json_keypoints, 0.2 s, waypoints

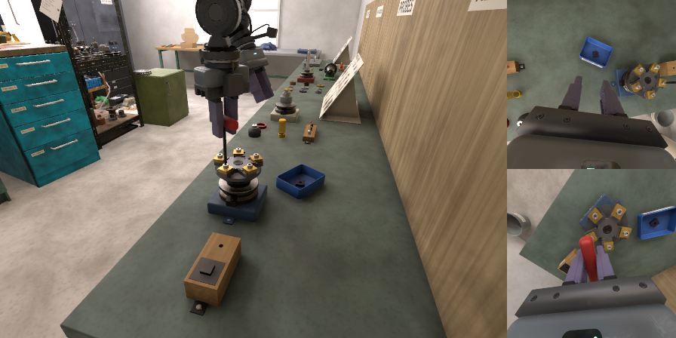R 325 57 223, 0 0 -100, 57 82 0, 21. L 350 295 237, 48 -15 -87, -31 -95 0, 36. Base. Camera 526 -423 424, -24 84 -50, 96 28 1
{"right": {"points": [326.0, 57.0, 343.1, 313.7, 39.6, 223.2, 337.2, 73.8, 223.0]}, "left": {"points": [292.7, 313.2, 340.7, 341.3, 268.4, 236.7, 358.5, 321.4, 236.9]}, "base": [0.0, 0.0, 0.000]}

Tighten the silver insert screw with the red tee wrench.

{"right": {"points": [325.6, 57.2, 333.9, 319.8, 48.2, 214.0, 330.7, 65.5, 213.9]}, "left": {"points": [293.9, 313.4, 340.8, 341.2, 268.0, 236.5, 359.1, 320.7, 236.6]}, "base": [0.3, -0.5, 0.000]}
